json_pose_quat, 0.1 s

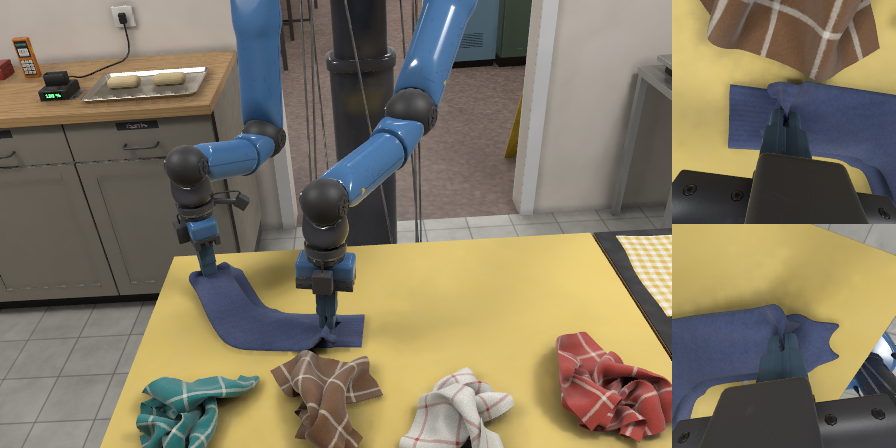R 432 -331 847, 3 -1 -100, -89 -46 -2, 3. L 601 -91 846, 10 -6 -99, -14 -99 4, 4. Base. Camera 1391 -22 1547, -84 -4 -54, 0 100 -7
{"right": {"position": [0.432, -0.331, 0.847], "rotation": [0.005, -0.855, 0.519, -0.013], "gripper": 0.003}, "left": {"position": [0.601, -0.091, 0.846], "rotation": [0.025, 0.996, -0.067, 0.052], "gripper": 0.004}, "base": [0.000, 0.000, 0.000]}

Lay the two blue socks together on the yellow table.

{"right": {"position": [0.423, -0.324, 0.838], "rotation": [0.001, -0.855, 0.519, -0.008], "gripper": 0.000}, "left": {"position": [0.593, -0.084, 0.837], "rotation": [0.020, 0.997, -0.067, 0.038], "gripper": 0.000}}
